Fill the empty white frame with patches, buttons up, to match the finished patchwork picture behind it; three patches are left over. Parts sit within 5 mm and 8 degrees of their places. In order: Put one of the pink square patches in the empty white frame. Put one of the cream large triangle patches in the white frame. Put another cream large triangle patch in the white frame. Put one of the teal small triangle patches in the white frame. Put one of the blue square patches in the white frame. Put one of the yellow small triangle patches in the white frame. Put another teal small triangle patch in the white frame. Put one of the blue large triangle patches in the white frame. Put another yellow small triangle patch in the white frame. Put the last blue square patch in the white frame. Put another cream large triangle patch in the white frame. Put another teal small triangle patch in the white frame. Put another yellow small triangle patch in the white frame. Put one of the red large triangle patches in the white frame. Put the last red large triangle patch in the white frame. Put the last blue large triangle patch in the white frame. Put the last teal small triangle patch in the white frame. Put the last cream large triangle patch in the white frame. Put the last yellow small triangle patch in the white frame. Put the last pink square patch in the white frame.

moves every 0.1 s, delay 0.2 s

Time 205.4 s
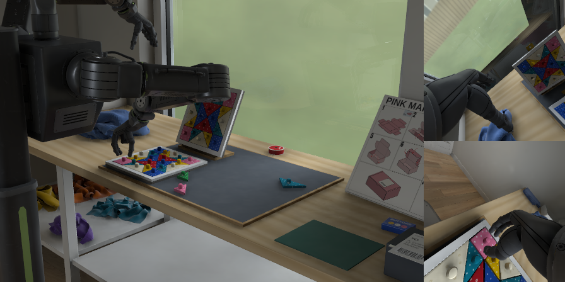C517 R429643681500600500412500548030t512517604i520560605m505560605r491534554l481534548e498576620 L441567734500600500430500429080t513510603i518411604m503410605r489410602l476412586e348527718

R554445500500514500500l501500501
R563447501500516500500
R566452501500517500500
R564459501500517500500l500499501e509482468
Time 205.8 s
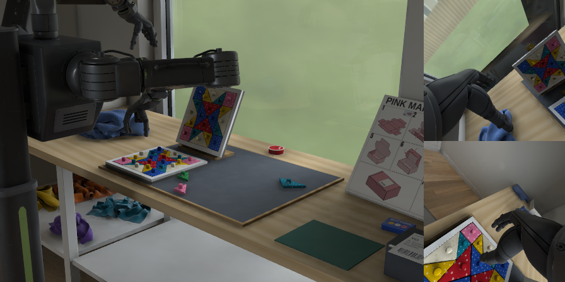C517 R442625681500600500418500558058t512504604i520575605m505575605r491534555l482534549e504565611 L441567734500600500430500429080t513510603i518411604m503410605r489410602l476412586e348527718

R555469501500514500500e506486475
R543477501500511500500
R529485500499507500500
R517491500500505499500
